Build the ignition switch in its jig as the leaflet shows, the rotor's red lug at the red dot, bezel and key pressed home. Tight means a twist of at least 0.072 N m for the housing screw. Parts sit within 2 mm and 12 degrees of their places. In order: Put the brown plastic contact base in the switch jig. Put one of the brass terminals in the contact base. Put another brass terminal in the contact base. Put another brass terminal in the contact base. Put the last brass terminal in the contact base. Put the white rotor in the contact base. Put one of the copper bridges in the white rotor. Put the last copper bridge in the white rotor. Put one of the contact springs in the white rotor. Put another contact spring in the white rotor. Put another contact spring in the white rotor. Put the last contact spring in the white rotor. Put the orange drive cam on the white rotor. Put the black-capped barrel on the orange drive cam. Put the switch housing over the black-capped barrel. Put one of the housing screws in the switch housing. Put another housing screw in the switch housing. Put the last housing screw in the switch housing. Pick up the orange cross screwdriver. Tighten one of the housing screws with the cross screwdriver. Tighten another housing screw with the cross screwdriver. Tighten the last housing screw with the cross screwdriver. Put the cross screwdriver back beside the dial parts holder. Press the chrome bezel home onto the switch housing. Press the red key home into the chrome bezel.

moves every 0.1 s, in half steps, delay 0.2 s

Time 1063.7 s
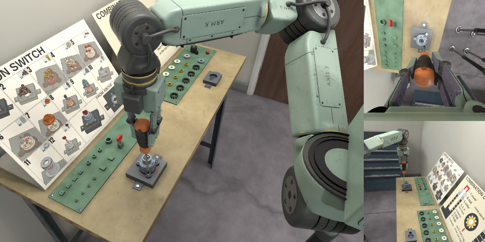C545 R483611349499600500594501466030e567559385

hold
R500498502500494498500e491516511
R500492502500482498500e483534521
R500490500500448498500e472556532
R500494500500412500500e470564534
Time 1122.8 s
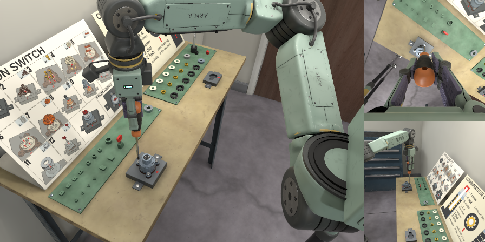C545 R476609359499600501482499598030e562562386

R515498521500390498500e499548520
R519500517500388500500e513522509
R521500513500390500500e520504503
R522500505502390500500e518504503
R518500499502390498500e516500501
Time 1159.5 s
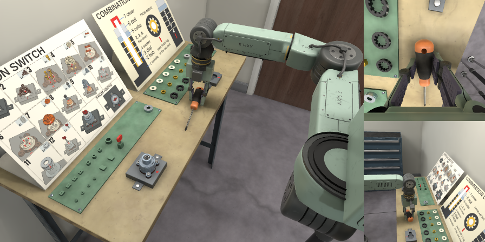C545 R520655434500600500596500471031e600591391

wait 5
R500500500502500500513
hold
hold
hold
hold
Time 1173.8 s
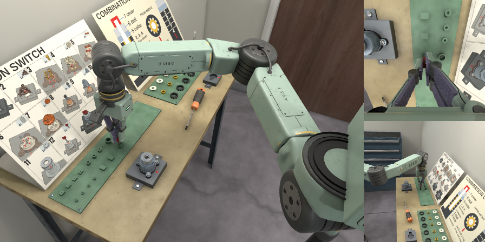C545 R460646377499600497409500542004e550594396

R500478500
R502452500
R506430496
R515422487500498500500
R532432470502496498500
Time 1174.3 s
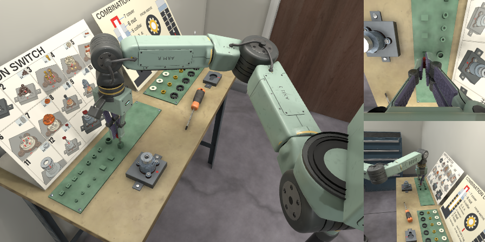C545 R461640377499600497409500542004e550592396

R549446453502496498500
R562466438502496498500
R566486436502496498500
R564500438502496498500
R557508446502496498500
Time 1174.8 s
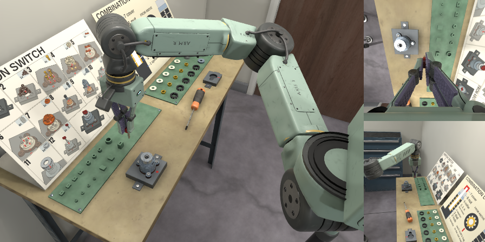C545 R472626367499600499408499539004e555583395

R540516461
R523522477
R509516489
hold
hold
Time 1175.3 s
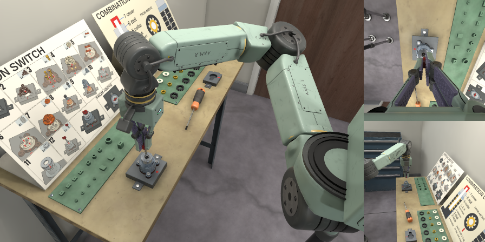C545 R482629356500600500407500537004e562583395

hold
R500502500
R500506500
R500508500
R500508500
R500506500
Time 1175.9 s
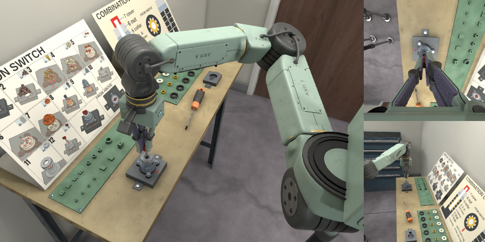C545 R482630356500600500407500538004e563583395

R500506500
R500506500
R500506500
R500506502
R500506502
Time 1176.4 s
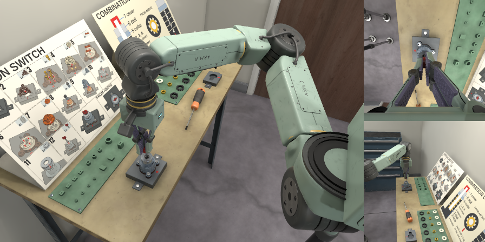C545 R482632356500600500407500538004e563584396

R500504500
hold
hold
R500502500
R500508500
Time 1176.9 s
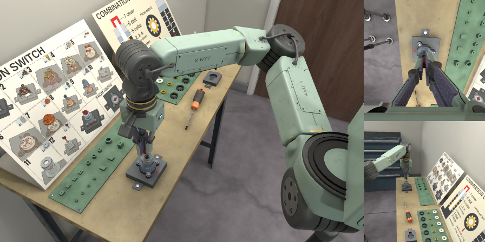C545 R482633356500600500407500538004e563585396

R500512500
R500512500
R500512500
R500514500
R500514500
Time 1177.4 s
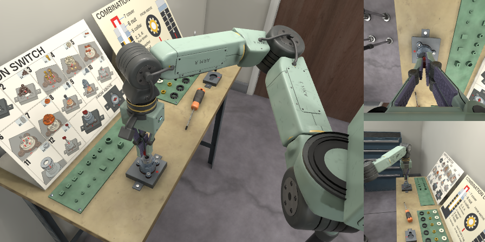C545 R482634356500600500407500537004e563585396

R500512500
R500510500
R500510500
hold
hold
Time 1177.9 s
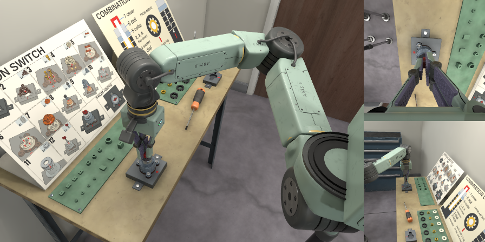C545 R482637356500600500407500538004e563586396

hold
R500500500500500500510
R500498500500500500509
hold
hold
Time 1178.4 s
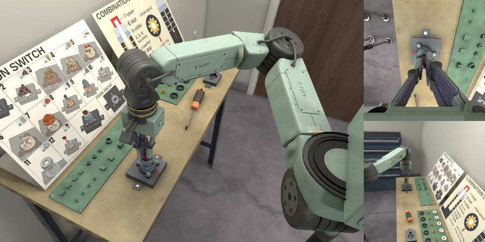C545 R482637356500600500407500538008e563587396

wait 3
R500484500
R500466500
R500444500
R502430500500500500540
R514422493500500500540
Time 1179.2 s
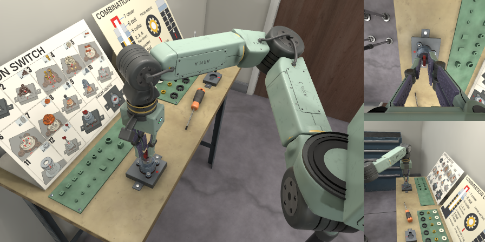C545 R482634356500600500407500538015e563585396

R527426488500500500540
R529438486500500500538
R521458491
R510480495
R504494500
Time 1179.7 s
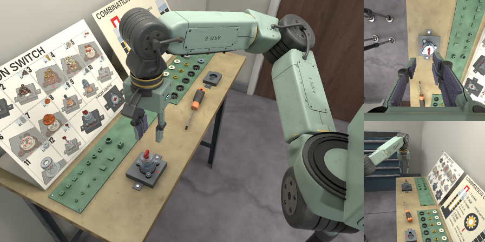C545 R487616354499600500407499538039e566577393

hold
R500500500
hold
hold
hold
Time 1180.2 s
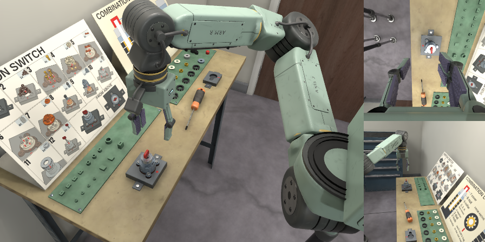C545 R488613354500600500407500538060e566576393

hold
hold
hold
hold
hold
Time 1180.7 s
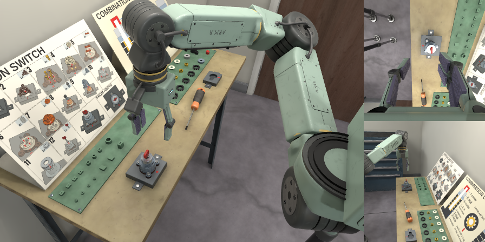C545 R488613354500600500407500538060e566576393

done
